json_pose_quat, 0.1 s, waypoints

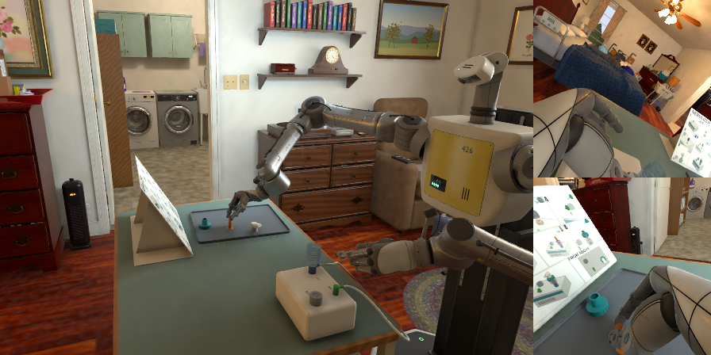R 672 -517 61, 64 15 -75, 23 -97 0, 0, tips 16 37 134, 18 58 135, 7 47 76, -11 44 68. L 543 109 210, 29 -90 -34, -95 -31 -1, 39, tips 12 -13 134, 16 -89 135, 7 -48 80, -11 -43 71. Base. Camera 1042 799 658, -35 -89 -31, -93 36 2
{"right": {"position": [0.672, -0.517, 0.061], "rotation": [0.041, -0.930, -0.109, -0.350], "gripper": 0.000, "thumb": [0.016, 0.037, 0.134], "index": [0.018, 0.058, 0.135], "middle": [0.007, 0.047, 0.076], "ring": [-0.011, 0.044, 0.068]}, "left": {"position": [0.543, 0.109, 0.210], "rotation": [0.337, 0.659, -0.483, 0.467], "gripper": 0.039, "thumb": [0.012, -0.013, 0.134], "index": [0.016, -0.089, 0.135], "middle": [0.007, -0.048, 0.080], "ring": [-0.011, -0.043, 0.071]}, "base": [0.000, 0.000, 0.000]}

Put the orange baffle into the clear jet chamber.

{"right": {"position": [0.667, -0.499, 0.098], "rotation": [0.038, -0.931, -0.108, -0.347], "thumb": [0.017, 0.045, 0.132], "index": [0.018, 0.051, 0.133], "middle": [0.007, 0.047, 0.071], "ring": [-0.011, 0.045, 0.064]}, "left": {"position": [0.543, 0.108, 0.210], "thumb": [0.013, -0.013, 0.134], "ring": [-0.011, -0.044, 0.071]}}
